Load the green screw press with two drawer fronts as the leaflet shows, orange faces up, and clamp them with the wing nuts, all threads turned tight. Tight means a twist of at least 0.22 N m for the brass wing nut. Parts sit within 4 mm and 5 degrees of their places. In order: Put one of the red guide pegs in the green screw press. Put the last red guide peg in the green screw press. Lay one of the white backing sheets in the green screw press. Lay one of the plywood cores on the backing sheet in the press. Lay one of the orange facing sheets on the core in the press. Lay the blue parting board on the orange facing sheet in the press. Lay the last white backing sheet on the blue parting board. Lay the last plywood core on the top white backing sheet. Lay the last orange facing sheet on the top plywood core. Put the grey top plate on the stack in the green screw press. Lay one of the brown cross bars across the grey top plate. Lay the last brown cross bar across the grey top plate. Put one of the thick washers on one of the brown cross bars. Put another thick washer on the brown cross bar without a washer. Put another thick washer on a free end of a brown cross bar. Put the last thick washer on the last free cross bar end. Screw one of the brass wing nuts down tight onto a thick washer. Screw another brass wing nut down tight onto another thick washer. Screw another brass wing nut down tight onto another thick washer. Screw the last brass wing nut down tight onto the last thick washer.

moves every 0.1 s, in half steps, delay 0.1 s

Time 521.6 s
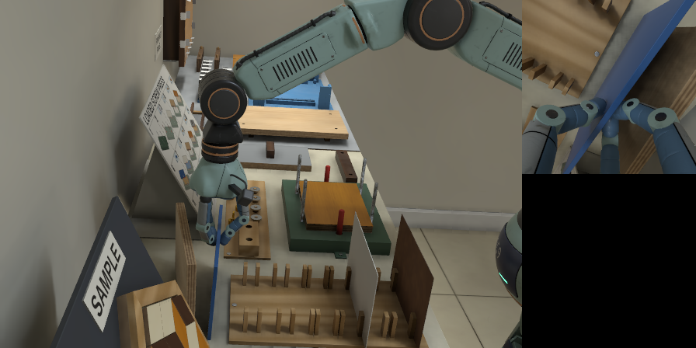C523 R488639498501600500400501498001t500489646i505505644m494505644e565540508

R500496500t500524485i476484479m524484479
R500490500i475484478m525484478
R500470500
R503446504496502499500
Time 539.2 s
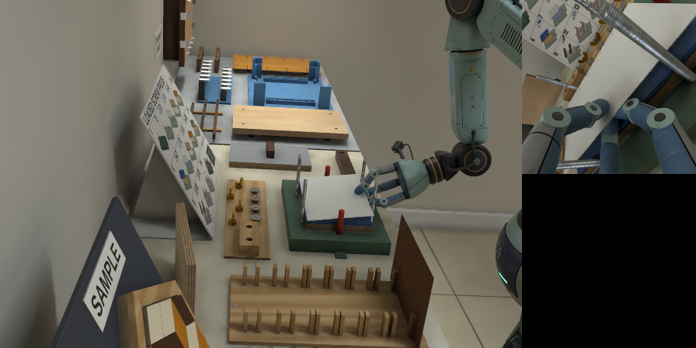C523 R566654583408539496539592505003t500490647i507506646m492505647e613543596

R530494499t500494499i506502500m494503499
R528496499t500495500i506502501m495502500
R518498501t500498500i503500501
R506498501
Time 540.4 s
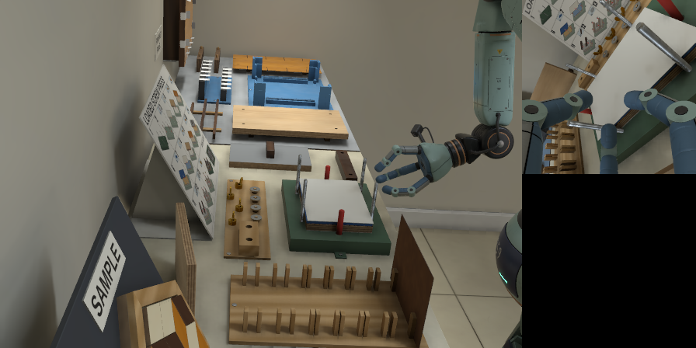C523 R575638578409535478532593514041t500471646i524514646m475514646e626530593

R465446431514428512500
R445452424520416513500
R423464423527410514500
R409476426532410513500
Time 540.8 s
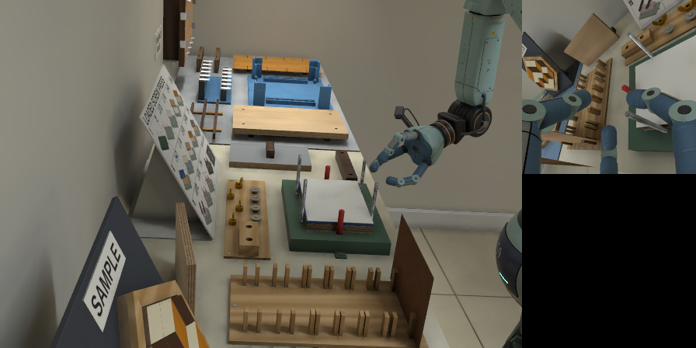C523 R565628561433535435507591541042t500471646i525514646m475514647e612522582

R399484427537412514500
R393488426539412518500
R391494428540418520500
R387496427542420524500
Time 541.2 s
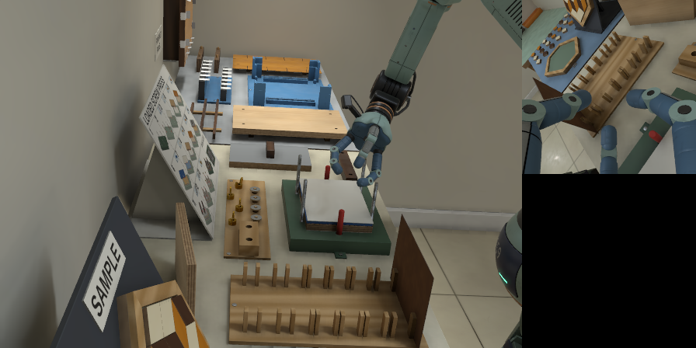C523 R547626546473549417469577556042t500471646i525514646m475514647e592521563

R385498425545424525500
R384498423545428527500
R384498423545432529500
R389498425545436529500
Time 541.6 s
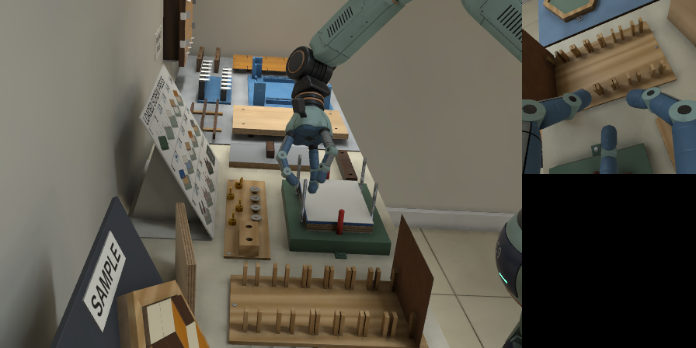C523 R523627531507573432426549546042t500471646i525514646m475514647e578525544

R388496421544440531500
R390496421544444531500
R390496421544448533500
R396498424542452534500
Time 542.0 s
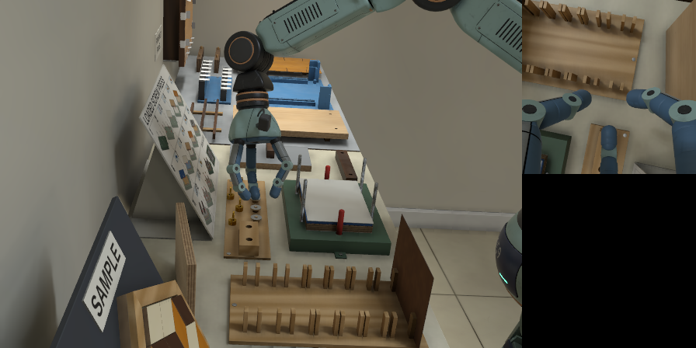C523 R499626515512593466403518517042t500471646i525514646m475514647e569533525

R401498427538456534500
R408498432536462533500
R429498447528472526500
R456500469517484518500
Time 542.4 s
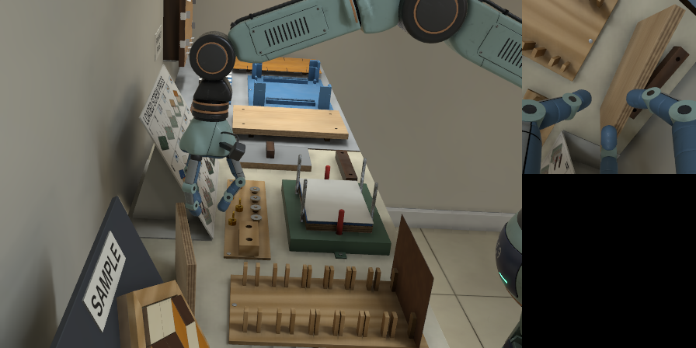C523 R478626500495600494401494487042t500471646i525514646m475514647e564543510

R480500489508492509500
hold
hold
R502502500
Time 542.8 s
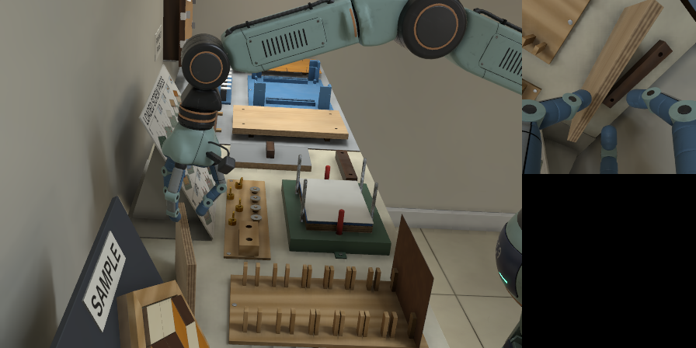C523 R473626498490599499402490481042t500471646i525514646m475514647e564544508

hold
R500504500
R500518500
R502534498
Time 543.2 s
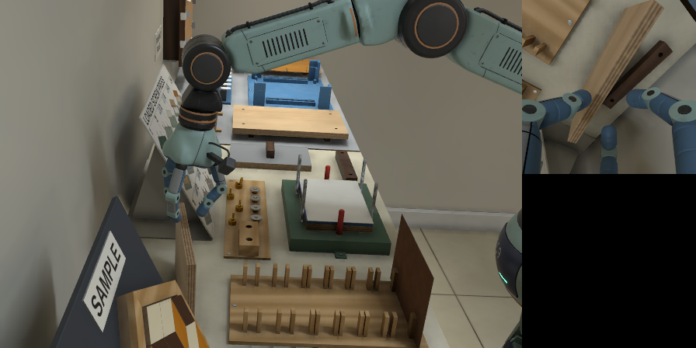C523 R473626497490599499402490482042t500471646i525514646m475514647e564544508

R502542498
R500542498502500498500
R498538500
R498532500500500500500
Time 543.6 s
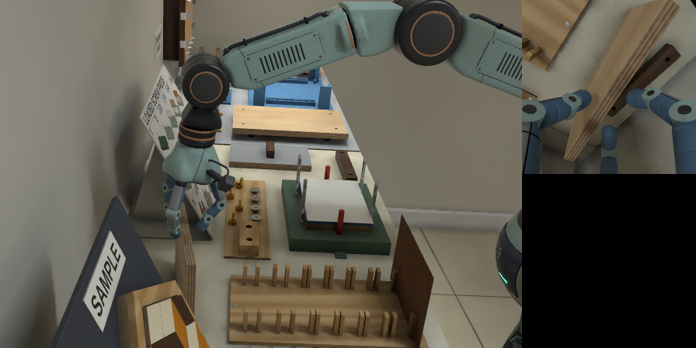C523 R474636497491600500402491482042t500471646i525514646m475514647e562549507

R498518500
hold
hold
hold
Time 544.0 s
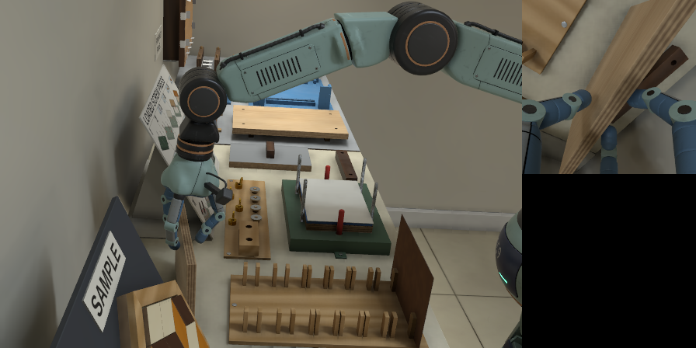C523 R473639497491600500402491482042t500471646i525514646m475514647e562550507

Rt500511500i490494500m510494500
R500502500
Rt500512500i490494500m511494500
Rm505497500
Rt500507497i491495495m509494495
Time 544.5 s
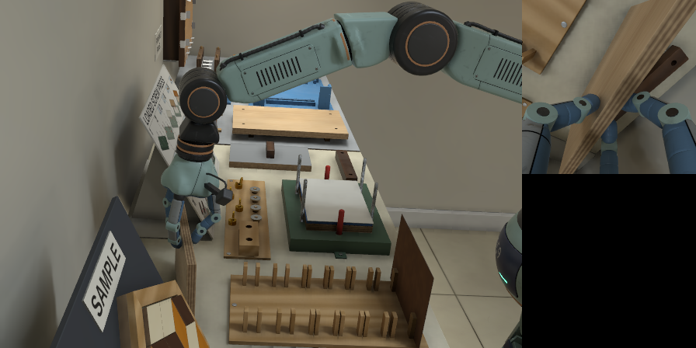C523 R473639497491600500402491482021t500482647i516510647m484510647e562550507

Rt500516491i480487486m520487486
Rt500524484i471482476m529482476
Rt500525484i478483482m523483481
R500496500t500527483i484483486m516483486
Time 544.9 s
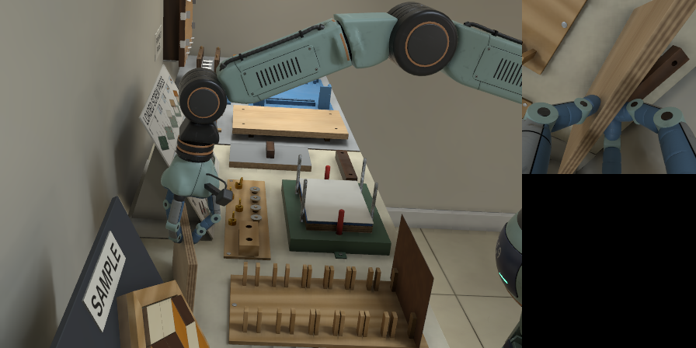C523 R473639497491600500402491482008t500482646i506507641m495507641e562551507

R500490500t500526485i480485484m519484484
R500470500
R503450504496504501500
R515440518481516497500i481484483m520484483
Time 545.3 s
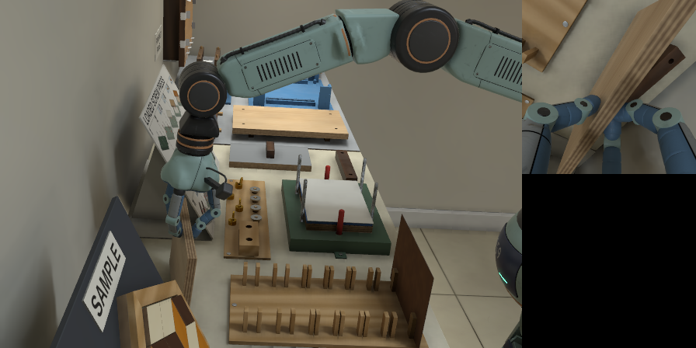C523 R474632497491600497402490484008t500482646i505508642m495507642e563547508

R531444540466530493500i480484483
R552450569457544487500
R569460588454550481500
R580470596449556476500
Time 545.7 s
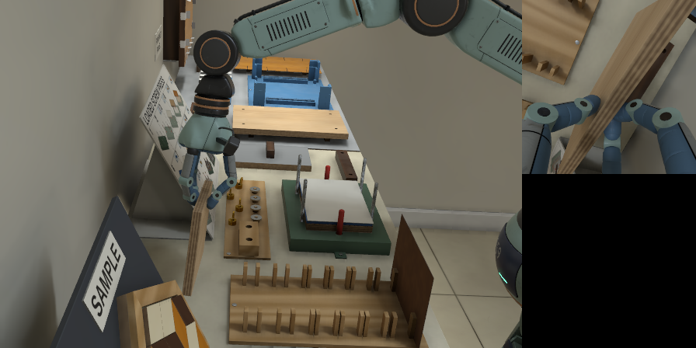C523 R484623509495596473401498514008t500482646i505507642m495507642e569533522

R588482595449558474500
R595492596447562472500
R598498594445566472500
R600502589445570474500
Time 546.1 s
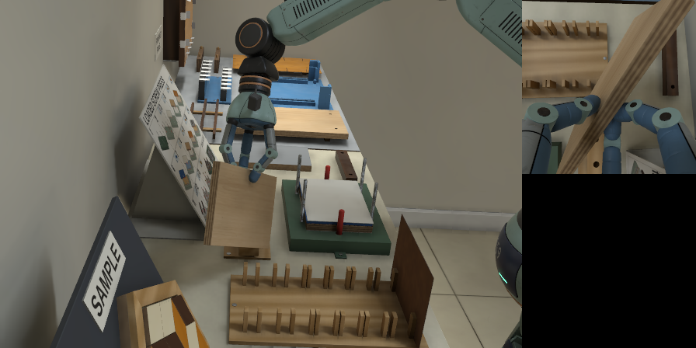C523 R503620528491580441419529551008t500482646i505507642m495507642e578524541

R600504589445572474500
R599506583448572476500
R596508582450574478500
R596506580450576482500
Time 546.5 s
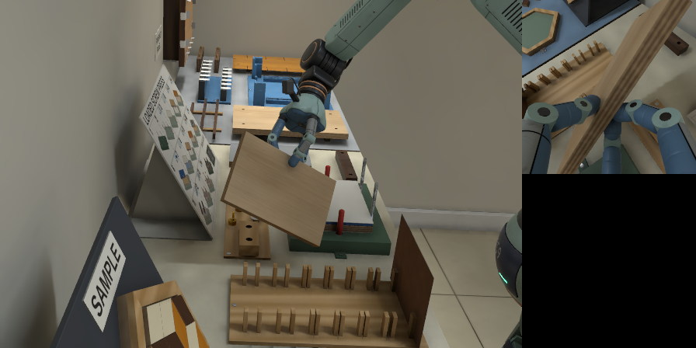C523 R526621548460554426469568566008t500482646i505507642m495507642e591519558

R594504578451578484500
R593504574453578485500
R593504572455580487500
R595502572458582489500
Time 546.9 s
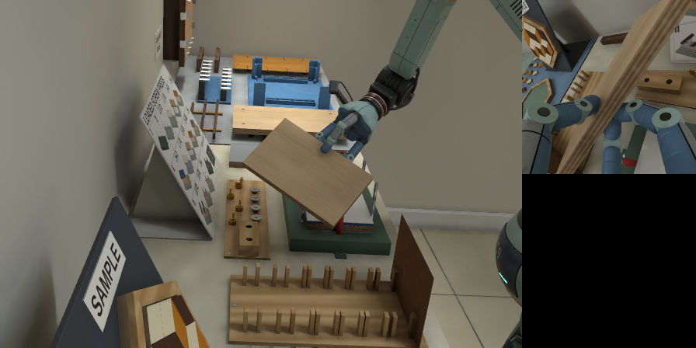C523 R543621563428538442507587549008t500482646i505508642m495507642e605517571

R595502572460584490500
R594502570464580492500
R587500563470572493500
R564500546479554495500
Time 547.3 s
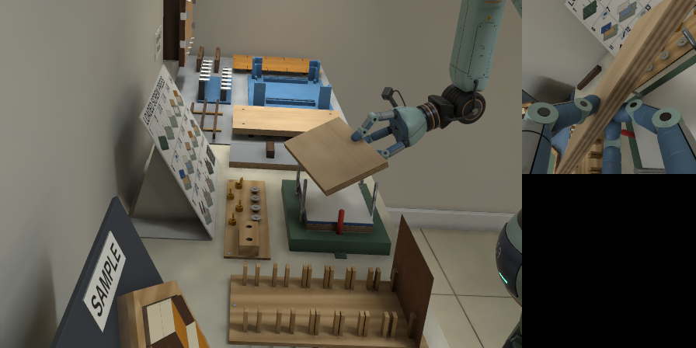C523 R562621579407534484532594511008t500482646i505508642m495507642e620514578

R539500528488534498500
R518500513496516499500
hold
R500498500500500502500
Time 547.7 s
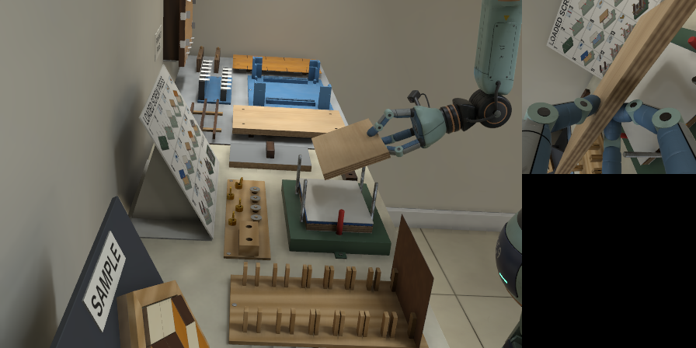C523 R568622583406535497535594501008t500482646i505508642m495507642e623513579

R498498498
hold
R498504500
R490522502
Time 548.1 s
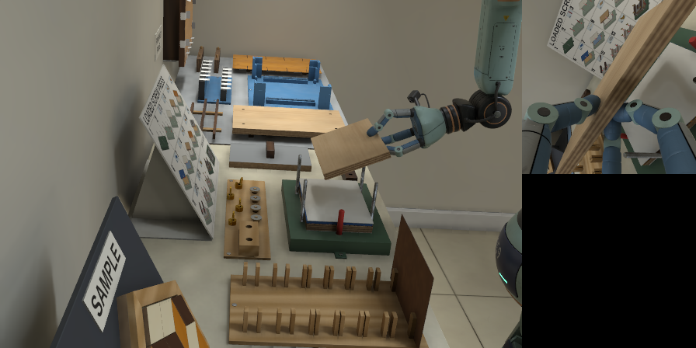C523 R567622583406534497534594501008t500482646i505508642m495507642e623514579

R482544501502502500500
R478558500
R480560499502502498500
R488562498503502493500
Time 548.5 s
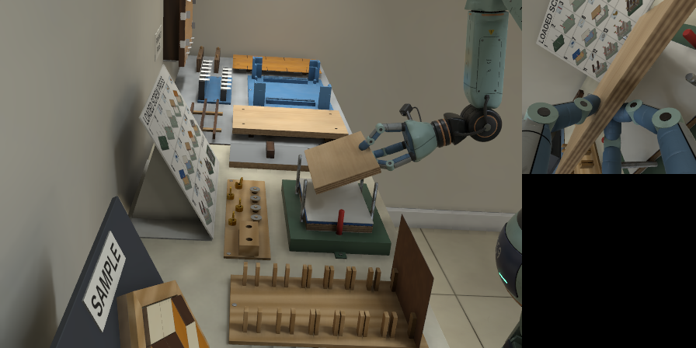C523 R563633583406535498535594501008t500482646i505508642m495507642e616524585

R496558499503500491500
R500550498
R502540500500500498500
R504536499
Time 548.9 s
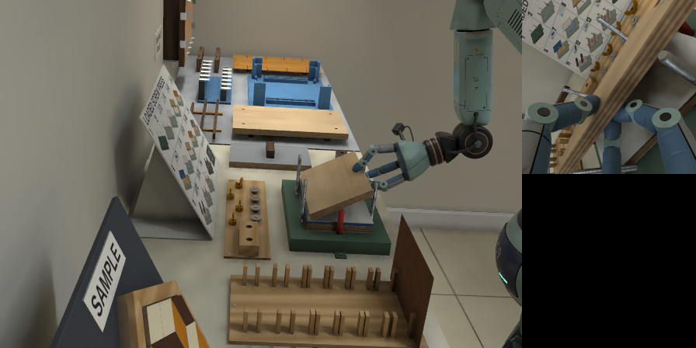C523 R563644583408539499539592502008t500483646i505508642m495507642e612534590

R504534499
R504534501
R504532499t500525486m520483482
R502522500t500524486i480482481m520482481
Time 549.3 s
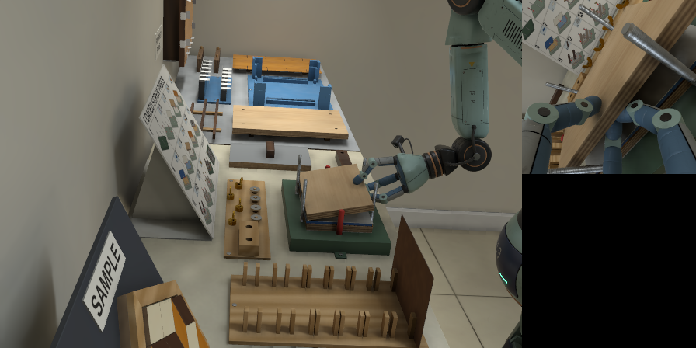C523 R564652583408539499539592502009t500484645i505510643m495509643e611542594

hold
hold
hold
R502500500t500521489i482485484m519485484
R508500501t500511495i493492494m508492494
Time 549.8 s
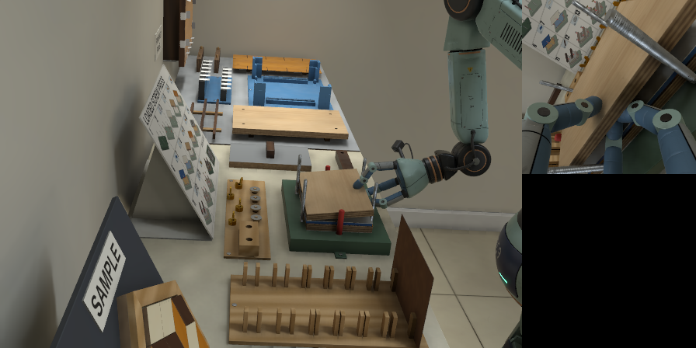C523 R564653583408538499538592502010t500484645i505510643m495510643e611543595

R518498501t500499500i507500501m493500501
R526494500t500494502i512503503m487501503
R533492501t500495501i513503503m486503503
R533492501500500498500t500495501i512502503m488502503
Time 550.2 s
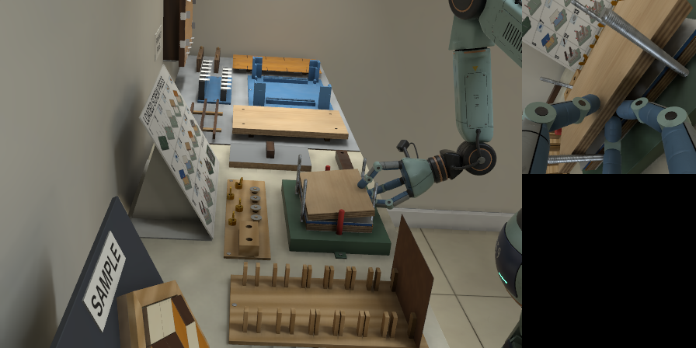C523 R570652583408539499539592502026t500479646i516513646m483512646e616542596

R518496499t500498501i507499502m491500502
R504500499i502498500m498499500
Rt500501500i499498500m502498500
Rm503499499
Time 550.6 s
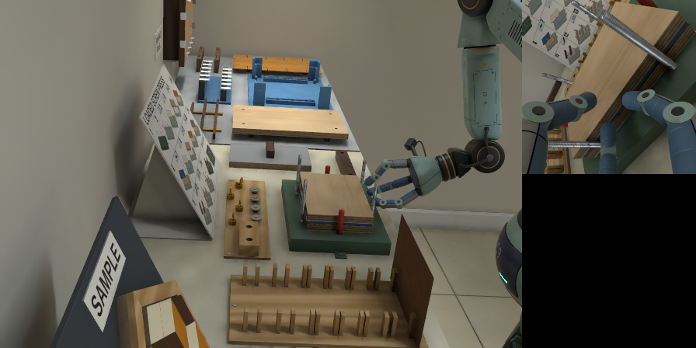C523 R571651583408540499540592502030t500477647i520512647m479511647e618541597

R502496502t500503500i497498500m504498500
R514476502t500506498i494496497m507497497
R525456502500496500500t500501500i499499500m501500500
R520444489505480495500t500500499i499500500m501500500
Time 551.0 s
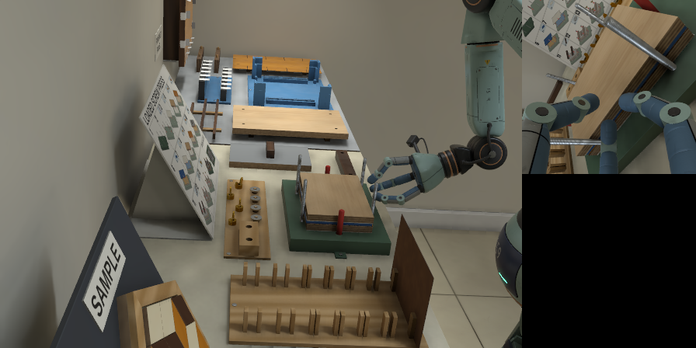C523 R574645583409540496540592504022t500481646i517509646m484510646e622536596

R511442470510460488500t500498501i501501501
R504444449516446485500
R499446433520438485500
R495454422526430484500
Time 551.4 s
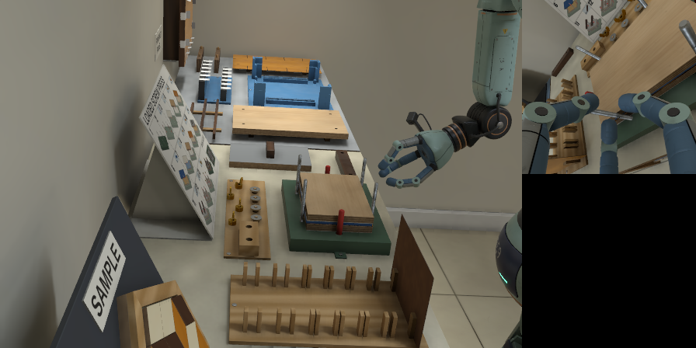C523 R575633570421552467542584533024t500480647i517510646m483510646e624517582

R495460416528424483500
R490468411532420483500
R487476407534416484500
R487480405539412488500
